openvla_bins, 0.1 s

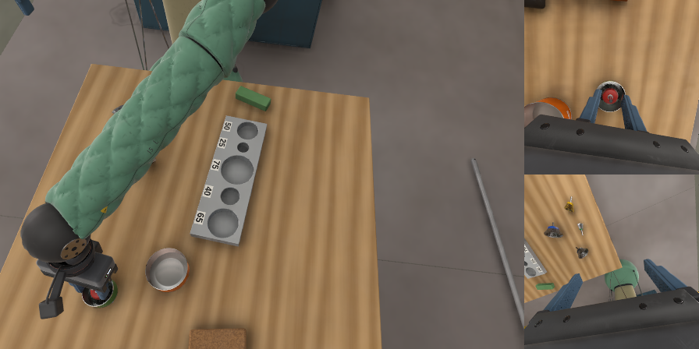R -480 -317 615, -7 44 89, -96 -26 6, 110. L -325 219 653, -13 65 75, -96 -26 6, 36. Camera 760, 6 -44 -89

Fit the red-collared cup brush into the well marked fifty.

128 128 128 128 128 128 255 128 128 128 128 128 128 1
